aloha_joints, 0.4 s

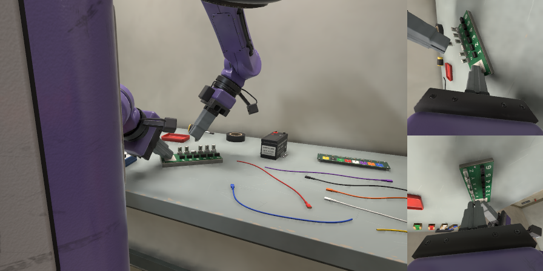R joints 115 9 -32 71 -148 92 10, 550 -370 69, 4 57 -82, -100 7 0, 4. L joints 72 -16 80 56 -126 -40 146, 536 -288 26, 49 -59 -64, -41 50 -77, 0. Torso joints 735. Camera -106 -162 236, 92 -32 -25, -33 -95 1
[1.252, -0.284, 1.404, 0.972, -2.204, -0.698, 2.544, 0.00, 2.010, 0.163, -0.556, 1.245, -2.590, 1.605, 0.173, 0.04, 0.735]

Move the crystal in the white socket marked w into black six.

[1.236, -0.315, 1.388, 0.907, -2.139, -0.692, 2.481, 0.00, 1.990, 0.218, -0.626, 1.229, -2.621, 1.686, 0.073, 0.00, 0.733]
